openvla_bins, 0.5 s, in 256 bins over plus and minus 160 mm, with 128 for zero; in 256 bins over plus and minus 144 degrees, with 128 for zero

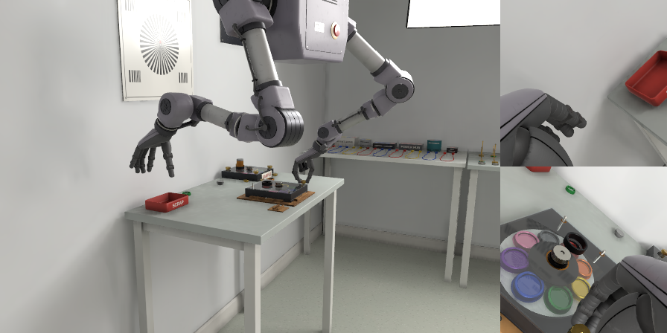R 220 55 1696, 1 98 18, -93 -6 36, 16, tips 15 32 124, 22 62 126, 5 63 125, -12 42 56, -28 40 51. L -275 14 1237, 0 98 19, 78 11 -61, 96, tips 15 12 123, 26 -105 124, 5 -107 125, -16 -106 122, -40 -102 103. Base. Camera 434, 0 -98 -19

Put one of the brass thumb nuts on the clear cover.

126 128 129 128 172 136 3 128 128 128 128 128 128 128 128 128 128 128 128 128 128 128 128 128 128 128 128 128 255 128 128 128 128 128 128 128 128 128 128 128 128 128 128 128 128 128 128
